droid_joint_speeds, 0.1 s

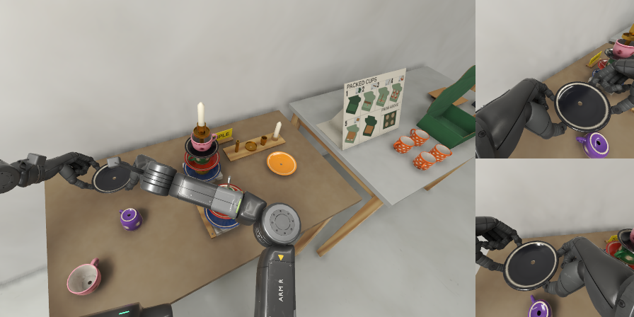R joints 120 15 -86 85 -111 59 -87, 645 107 160, 3 57 -82, 100 -5 0, 32, tips 16 14 125, 15 79 125, 6 43 75, -10 40 66, -21 39 60. L joints 123 56 -90 88 105 -53 39, 653 217 160, -3 -57 -82, -100 5 0, 32, tips 15 -14 124, 15 -79 125, 6 -44 74, -10 -41 66, -21 -39 60. Torso joints 95. Base. Camera 197 -118 786, 63 -15 -76, -10 -99 10

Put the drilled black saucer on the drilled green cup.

[0.13, 0.47, 0.15, 0.30, 0.28, 0.14, -0.25, 0.69, 0.000, 0.000, 0.000, 0.000, 0.000, 0.000, 0.000, 0.000, 0.000, 0.000, 0.000, 0.000, 0.000, 0.000, 0.000, 0.19, -0.30, 0.06, 0.14, -0.23, -0.10, 0.59, 0.69, 0.000, 0.000, 0.000, 0.000, 0.000, 0.000, 0.000, 0.000, 0.000, 0.000, 0.000, 0.000, 0.000, 0.000, 0.000, -0.002, 0.000, 0.000, 0.00]
